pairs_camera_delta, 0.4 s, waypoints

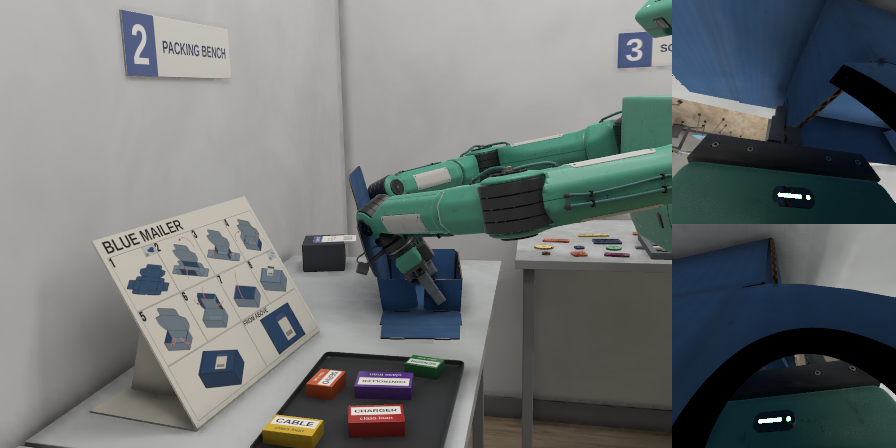R 229 102 1620, 53 85 9, 14 -18 97, 46. L 211 150 1388, 60 79 10, 9 -20 98, 2. Base. Camera 449, -4 -98 -19

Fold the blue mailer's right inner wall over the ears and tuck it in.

R: position x=+0 y=+3 z=+3 rotation rx=+0.4 ry=+0.0 rz=+0.0 grip=-46 | L: position x=+2 y=+10 z=+1 rotation rx=-0.4 ry=+0.2 rz=-0.3 grip=-2 | base forward=+0 left=+0 turn_left=+0.0
